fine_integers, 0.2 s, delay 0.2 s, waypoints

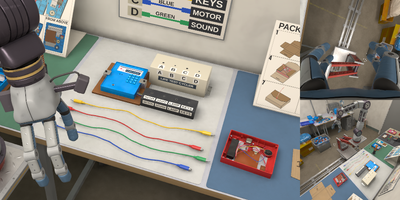R 156 -354 404, -12 -31 -94, -91 -35 24, 97, tips 18 -57 147, 18 55 147, -18 55 147, -18 -55 147. Base. Camera -233 -616 945, 72 20 -67, 31 -95 6
15568,-35370,40436,23336,-15528,1008,9679,1842,-5741,14700,1842,5538,14703,-1842,5538,14703,-1842,-5538,14703,0,0,0

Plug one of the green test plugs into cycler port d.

15568,-35371,40440,23335,-15528,1008,6959,1842,-4597,14692,1842,3750,13831,-1842,3750,13831,-1842,-3750,13831,0,0,0
